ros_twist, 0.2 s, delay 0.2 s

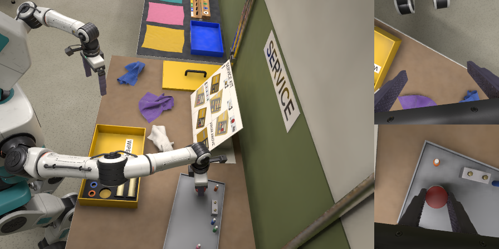R 567 -566 42, 14 -10 -99, -59 -80 0, 44. L 437 55 183, 0 0 -100, 0 100 0, 128. Base. Camera 61 -891 1131, 47 44 -77, 78 -61 13

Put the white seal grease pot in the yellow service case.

right_twist: {linear: {x: -0.069, y: 0.039, z: 0.125}, angular: {x: 0.00, y: -0.01, z: -0.29}}
right_gripper: {position: 0.038}
left_twist: {linear: {x: 0.000, y: 0.000, z: 0.000}, angular: {x: 0.00, y: 0.00, z: 0.00}}
left_gripper: {position: 0.128}
cmd_vel: {linear: {x: 0.000, y: 0.000}, angular: {z: 0.00}}
